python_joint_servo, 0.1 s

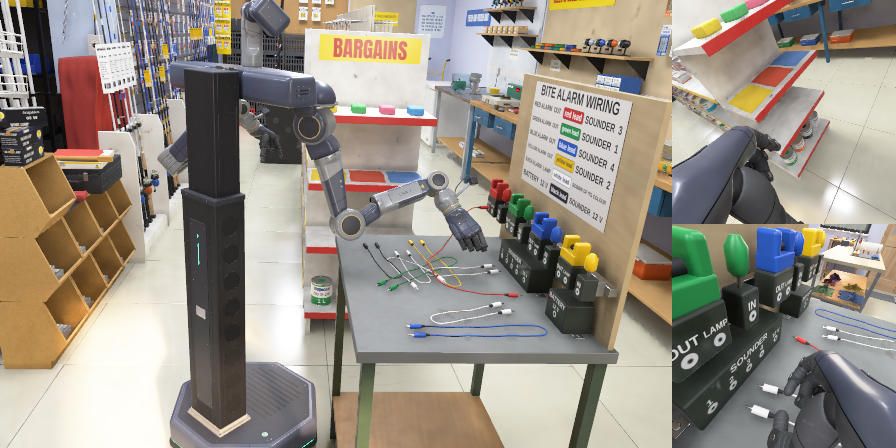R joints 63 25 -32 86 -26 -83 101, 398 -609 62, 41 -27 -87, -57 -82 -1, 9, tips 18 30 106, 18 64 108, 6 43 74, -10 41 66, -21 39 60. L joints 100 46 -77 131 55 -86 30, 375 287 181, 4 -26 -97, -98 -17 0, 72, tips 15 12 123, 15 -106 124, 6 -44 74, -10 -40 66, -21 -39 59. Torso joints 627. Base. Camera -1055 -1277 661, 72 61 -33, 66 -75 5
right.servo_j([1.105, 0.440, -0.554, 1.499, -0.446, -1.453, 1.771])
right.gripper.move(0.009)
right.move_thumb(0.018, 0.030, 0.106)
right.move_index(0.018, 0.064, 0.108)
right.move_middle(0.006, 0.043, 0.074)
right.move_ring(-0.010, 0.041, 0.066)
right.move_little(-0.021, 0.039, 0.060)
left.servo_j([1.744, 0.807, -1.345, 2.284, 0.960, -1.496, 0.518])
left.gripper.move(0.072)
left.move_thumb(0.015, 0.012, 0.123)
left.move_index(0.015, -0.106, 0.124)
left.move_middle(0.006, -0.044, 0.074)
left.move_ring(-0.010, -0.040, 0.066)
left.move_little(-0.021, -0.039, 0.059)
torso.move(0.627)
base.move(0.000, 0.000, 0.000)

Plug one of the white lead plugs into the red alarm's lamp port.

right.servo_j([1.127, 0.400, -0.552, 1.481, -0.467, -1.380, 1.774])
right.move_thumb(0.017, 0.030, 0.106)
right.move_middle(0.006, 0.044, 0.074)
left.move_index(0.016, -0.106, 0.124)
left.move_little(-0.022, -0.038, 0.060)
